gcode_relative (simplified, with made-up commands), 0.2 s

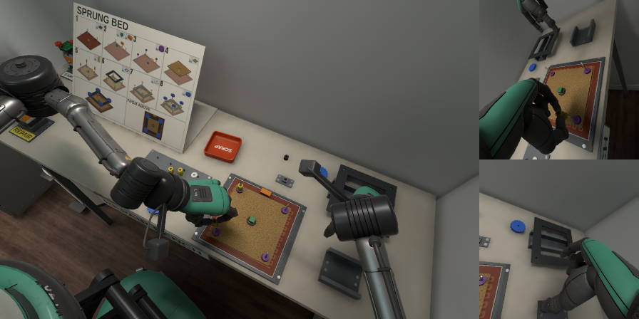R 561 -268 106, 0 1 -100, 98 -19 0, 59, tips 15 -3 124, 15 97 125, 6 43 74, -10 40 66, -21 39 60. L 387 -59 64, 3 -3 -100, -81 59 -4, 2, tips 18 -34 106, 19 -57 108, 6 -44 67, -10 -42 59, -22 -40 54. Base. Camera 257 -211 603, 45 34 -83, 65 -76 4

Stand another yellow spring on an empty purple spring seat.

T1 G91 G1 X0.0 Y0.0 Z0.0 A0.0 B0.0 C0.0 S58.5
T2 G91 G1 X-0.1 Y-1.3 Z-0.3 A0.0 B0.0 C0.0 S0.4
